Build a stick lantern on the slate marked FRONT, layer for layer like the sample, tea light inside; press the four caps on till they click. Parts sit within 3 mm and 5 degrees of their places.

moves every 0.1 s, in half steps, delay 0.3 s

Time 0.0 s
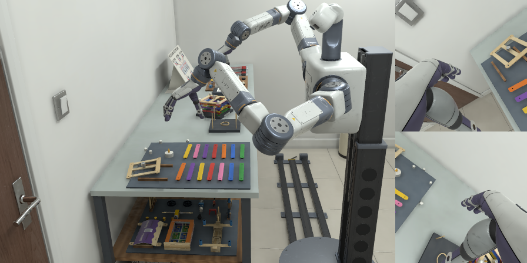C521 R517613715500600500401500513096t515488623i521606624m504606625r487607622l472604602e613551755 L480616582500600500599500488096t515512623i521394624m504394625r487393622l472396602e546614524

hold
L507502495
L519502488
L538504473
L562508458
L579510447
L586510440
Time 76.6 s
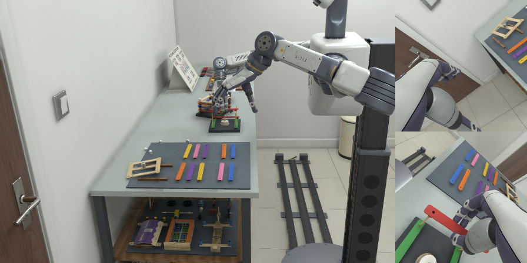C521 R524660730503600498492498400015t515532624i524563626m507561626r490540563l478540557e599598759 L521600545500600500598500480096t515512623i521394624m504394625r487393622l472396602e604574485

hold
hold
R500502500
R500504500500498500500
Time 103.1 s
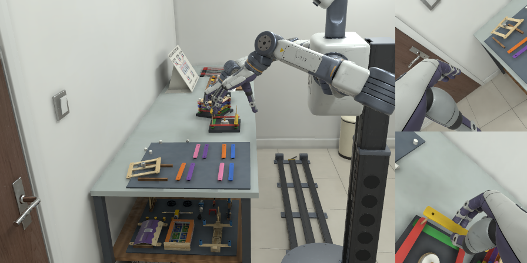C521 R509663746499600499401500513015t515531625i524561626m506561626r490540563l479539557e612596763 L521600545500600500598500480096t515512623i521394624m504394625r487393622l472396602e604573485

R500556500
R500564500
R500554500
R500534500t500503499r500501499l500500499
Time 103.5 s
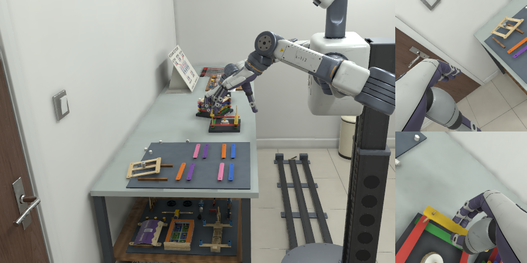C521 R509669746500600499401500513015t515531625i524561626m506561626r490540563l479539557e611598762 L521600545500600500598500480096t515512623i521394624m504394625r487393622l472396602e604573485

R500516500t500501500i500499500m500499500r500500499l500500499
Rt500499500i500501500m500501500r500499500l500500501
Rt500497500i500504500m500504500r500500501l500500501
Rt500495500i500506500m500506500
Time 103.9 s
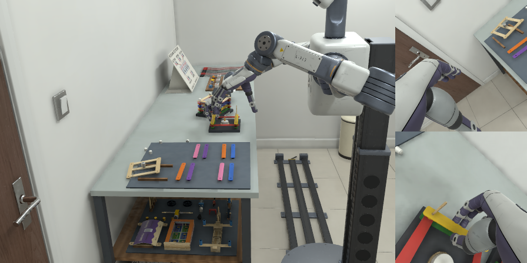C521 R509678746500600499401500513015t515531625i524561626m506561626r491540563l479539557e609601761 L521600545500600500598500480096t515512623i521394624m504394625r487393622l472396602e604573485

hold
Rt500498500r500500501l500500501
Rt500501500r500500502
Rl500500501
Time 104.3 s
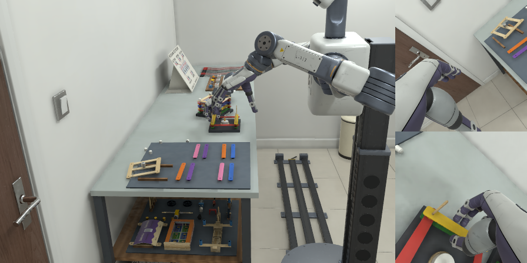C521 R509679746499600499401500513023t515527625i524565626m506565626r491540563l479539558e609602761 L521600545500600500598500480096t515512623i521394624m504394625r487393622l472396602e604574485

Ri499499500m500499500l500500501
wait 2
R500484500
R500464500
R500434500
R499410496
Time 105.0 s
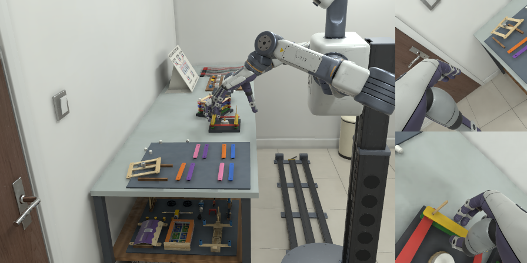C521 R509679746500600499401500513024t515527625i523566626m506566626r491540565l479539559e609602761 L521600545500600500598500480096t515512623i521394624m504394625r487393622l472396602e604573485

R496404479
R495418456e495474503
R489452426
R484486403
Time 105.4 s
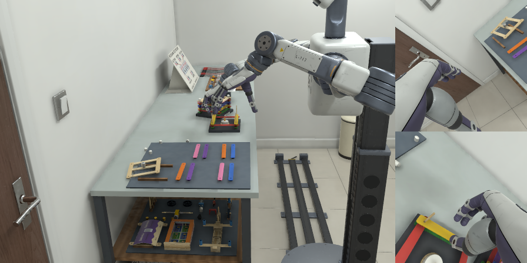C521 R509664745499600499401499513024t515527625i523566626m506566626r491540565l479539559e611598763 L521600545500600500598500480096t515512623i521394624m504394625r487393622l472396602e604573485

R483508388
R483512386
R485516388
R484522390
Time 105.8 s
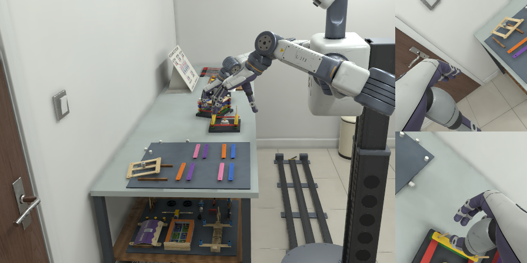C521 R507656729499600499401499513024t515527625i523566626m506566626r491540565l479539559e607596762 L521600545500600500598500480096t515512623i521394624m504394625r487393622l472396602e604574485

R484528392e430526463
R484534392500498498500
R483538394
R485540395
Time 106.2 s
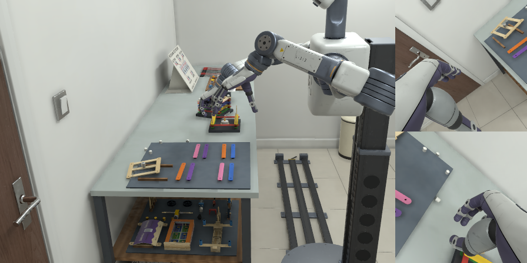C521 R503660706499600499401499513024t515527625i523566626m506566626r491540565l479539559e594601757 L521600545500600500598500480096t515512623i521394624m504394625r487393622l472396602e603574485

R485540397e435536441
R485540397
R486538403
R489538414
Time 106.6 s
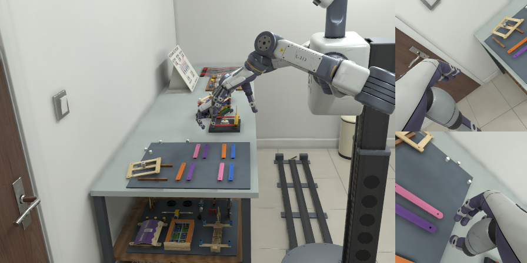C521 R500667685500600500401500512024t515527625i523566626m506566626r491540565l479539559e580608747 L521600545500600500598500480096t515512623i521394624m504394625r487393622l472396602e604573485

R494538441
R496534472
R499522494
hold
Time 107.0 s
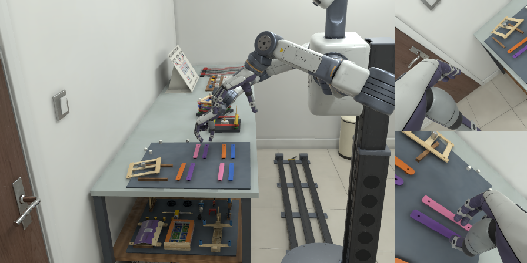C521 R497675666500600500401500512024t515527625i523566626m506566626r491540565l479539559e568616734 L521600545500600500598500480096t515512623i521394624m504394625r487393622l472396602e604573485

hold
hold
R498512500500498500500e498500498
R498524500e499504496
